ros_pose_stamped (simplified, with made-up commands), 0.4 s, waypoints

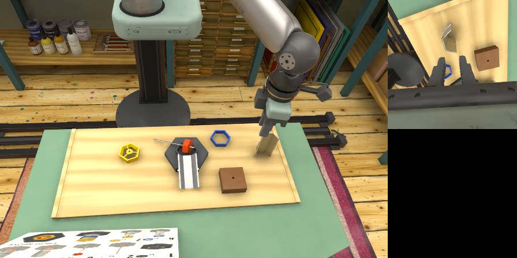R 622 323 873, -1 -2 -100, 98 -20 0, 24. Camera 1034 85 1401, -61 9 -78, 8 100 5
pose: {position: {x: 0.6216, y: 0.3226, z: 0.8726}, orientation: {x: 0.773, y: 0.634, z: -0.011, w: 0.007}}
gripper: {position: 0.0235}

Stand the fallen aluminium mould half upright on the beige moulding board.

pose: {position: {x: 0.6581, y: 0.2332, z: 0.8646}, orientation: {x: 0.927, y: 0.370, z: -0.062, w: 0.023}}
gripper: {position: 0.0635}
